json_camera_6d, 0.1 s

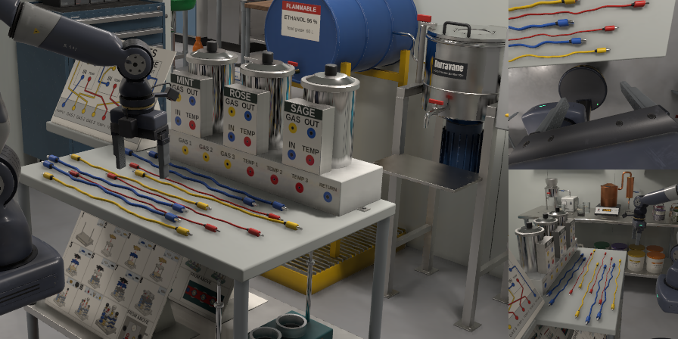R -227 -5 1682, 2 93 38, 86 18 -48, 99. Base. Camera 703, 2 -95 -32
{"arm": {"position": [-0.227, -0.005, 1.682], "rotation": [0.512, -0.330, 0.793, 0.859, 0.180, -0.480], "gripper": 0.099}, "base": [0.000, 0.000, 0.000]}

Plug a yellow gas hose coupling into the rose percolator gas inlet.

{"arm": {"position": [-0.234, -0.009, 1.727], "rotation": [0.379, -0.405, 0.832, 0.925, 0.143, -0.352], "gripper": 0.059}, "base": [0.000, 0.000, -0.001]}
